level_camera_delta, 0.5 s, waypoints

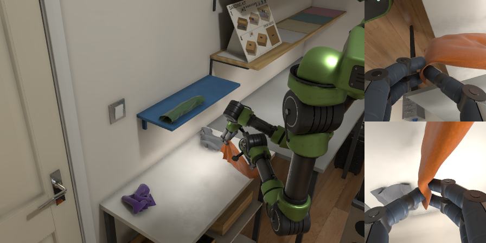R 231 954 1478, -24 95 20, -71 -3 -71, 0, tips 0 -8 143, 12 9 145, -12 7 145. L 318 949 1286, 27 91 31, -45 -16 88, 0, tips 0 6 143, 12 -8 146, -12 -7 145. Camera 1093, 1 50 87, 100 -1 0

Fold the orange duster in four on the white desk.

R460535479500500500501t500505498i500495498m500497499 L461534479498491497500t500494498i500505498m500505498
